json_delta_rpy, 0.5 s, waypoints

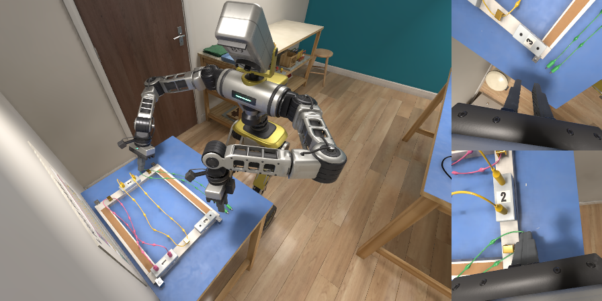R 504 -273 36, 40 3 -92, 7 -100 0, 0. L 470 175 141, 6 16 -99, -93 -35 -11, 22. Base. Camera 736 403 741, -55 -44 -71, -62 79 -1

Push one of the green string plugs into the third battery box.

{"right": {"position": {"x": 9.8, "y": 31.5, "z": -0.4}, "rotation": {"roll": 0.0, "pitch": -0.3, "yaw": -7.2}}, "left": {"position": {"x": -44.3, "y": -49.9, "z": -75.1}, "rotation": {"roll": 17.5, "pitch": 11.7, "yaw": -23.2}}, "base": {"forward": 0.2, "left": 0.0, "turn_left": 0.0}}
